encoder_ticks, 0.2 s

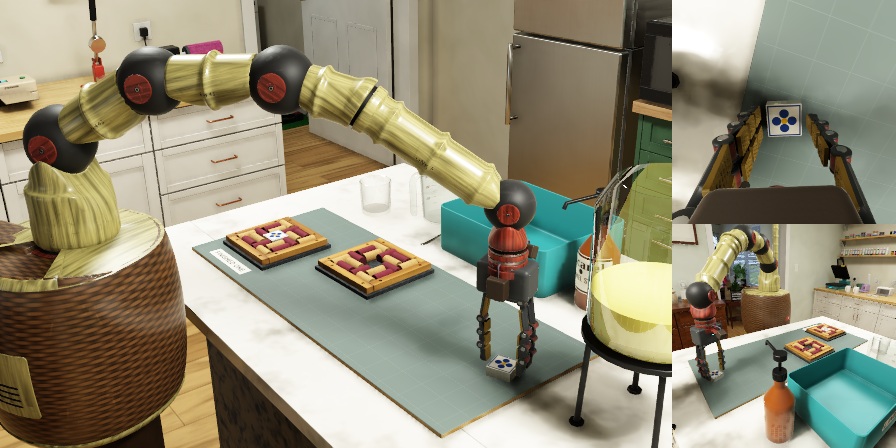R joints 72 60 18 46 0 56 111, 278 -757 47, 0 0 -100, 5 100 0, 58. Torso joints 385. Base. Camera -879 -1191 832, 76 51 -40, 54 -84 -5
2867,2733,2249,2569,2050,2684,3310,58,385,0,0,2048

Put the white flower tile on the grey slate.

2867,2736,2248,2567,2050,2684,3310,42,385,0,0,2048
